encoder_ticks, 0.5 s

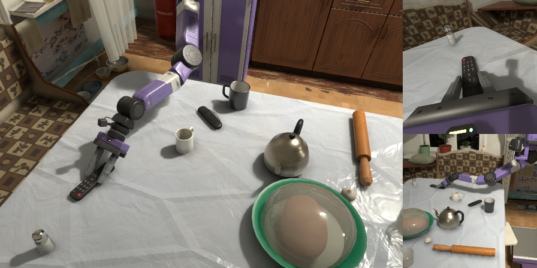R joints -24 57 61 54 142 35 -11, 1160 -44 19, 80 -21 -56, -26 -97 0, 45. Torso joints 310. Camera 1710 480 877, -69 -19 -70, -28 96 2
1771,2696,2742,2667,3663,2449,1927,45,310

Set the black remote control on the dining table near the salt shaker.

1771,2697,2741,2665,3658,2449,1930,72,310
